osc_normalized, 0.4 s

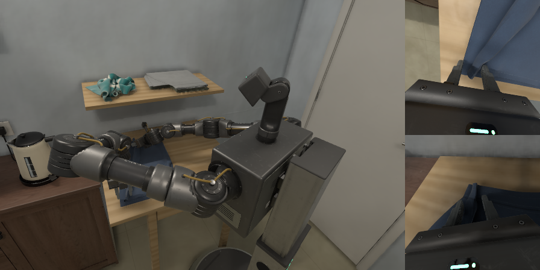R 798 55 843, 81 10 -58, 12 -99 0, 42. L 490 310 843, 0 0 -100, -34 -94 0, 42. Base. Camera -195 595 1623, 56 -63 -54, -72 -69 7

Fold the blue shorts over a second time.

[-0.001, 0.040, 0.000, 0.000, 0.000, 0.000, 0.08, 0.017, 0.034, -0.002, 0.000, 0.000, 0.000, 0.09, 0.000, 0.000, 0.000]
